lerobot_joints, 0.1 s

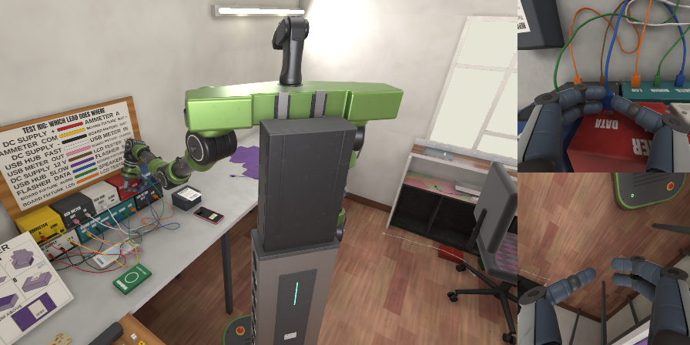R joints 21 -15 132 -39 -101 -118, 315 -387 929, 0 0 -100, 11 99 1, 19, tips 0 -19 130, 12 18 130, -12 18 130. L joints 32 44 53 -30 -99 -94, 594 574 943, 7 -16 -98, -54 82 -17, 8, tips 0 18 128, 12 -6 130, -12 -8 131. Torso joints 663. Base. Camera -711 260 1757, 84 -21 -50, -23 -97 2
{"right_j1.pos": 21.1, "right_j2.pos": -15.1, "right_j3.pos": 131.7, "right_j4.pos": -39.3, "right_j5.pos": -101.5, "right_j6.pos": -118.1, "right_grip.pos": 15, "right_thumb_x.pos": 0.0, "right_thumb_y.pos": -18.6, "right_thumb_z.pos": 129.5, "right_index_x.pos": 11.5, "right_index_y.pos": 17.5, "right_index_z.pos": 130.2, "right_middle_x.pos": -11.5, "right_middle_y.pos": 17.9, "right_middle_z.pos": 130.2, "left_j1.pos": 31.8, "left_j2.pos": 44.3, "left_j3.pos": 53.5, "left_j4.pos": -30.2, "left_j5.pos": -98.8, "left_j6.pos": -93.9, "left_grip.pos": 6, "left_thumb_x.pos": 0.0, "left_thumb_y.pos": 17.7, "left_thumb_z.pos": 127.6, "left_index_x.pos": 11.5, "left_index_y.pos": -5.8, "left_index_z.pos": 129.7, "left_middle_x.pos": -11.5, "left_middle_y.pos": -8.2, "left_middle_z.pos": 130.7, "t1.pos": 662.9, "forward.pos": 0.0, "left.pos": 0.0, "turn_left.pos": 0.0}

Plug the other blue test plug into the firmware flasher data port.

{"right_j1.pos": 20.6, "right_j2.pos": -14.9, "right_j3.pos": 131.5, "right_j4.pos": -39.5, "right_j5.pos": -101.7, "right_j6.pos": -117.9, "right_grip.pos": 16, "right_thumb_x.pos": 0.0, "right_thumb_y.pos": -18.6, "right_thumb_z.pos": 129.6, "right_index_x.pos": 11.5, "right_index_y.pos": 17.4, "right_index_z.pos": 130.3, "right_middle_x.pos": -11.5, "right_middle_y.pos": 17.8, "right_middle_z.pos": 130.3, "left_j1.pos": 31.8, "left_j2.pos": 45.2, "left_j3.pos": 52.0, "left_j4.pos": -30.3, "left_j5.pos": -97.6, "left_j6.pos": -93.3, "left_grip.pos": 0, "left_thumb_x.pos": 0.0, "left_thumb_y.pos": 10.0, "left_thumb_z.pos": 123.4, "left_index_x.pos": 11.5, "left_index_y.pos": 0.5, "left_index_z.pos": 126.6, "left_middle_x.pos": -11.5, "left_middle_y.pos": 0.4, "left_middle_z.pos": 125.9, "t1.pos": 662.8, "forward.pos": 0.1, "left.pos": 0.1, "turn_left.pos": 0.0}
